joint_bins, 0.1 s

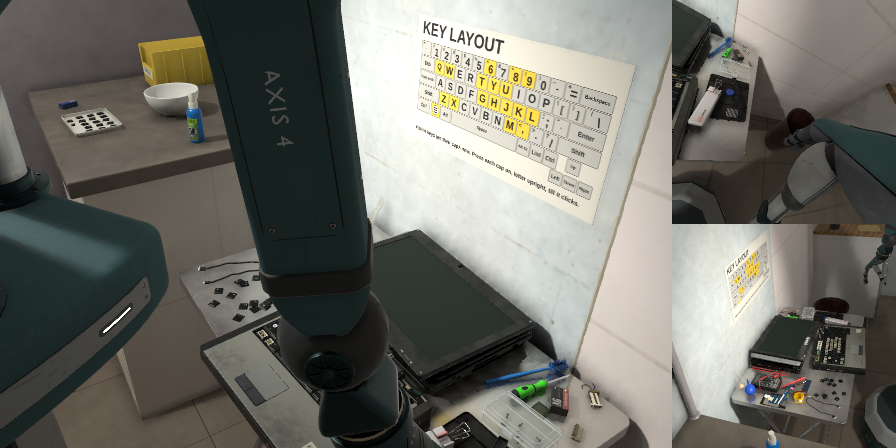R joints -22 36 136 -10 0, 384 150 209, -30 -12 -95, 87 36 -33, 96, tips 15 -12 123, 21 106 124, 4 106 125. Torso joints 753. Base. Camera 480 -133 695, -38 77 -51, 90 44 0

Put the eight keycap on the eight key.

128 128 128 128 128 255 128 128 128 128 128 128 128 128 128 128 128 128 140
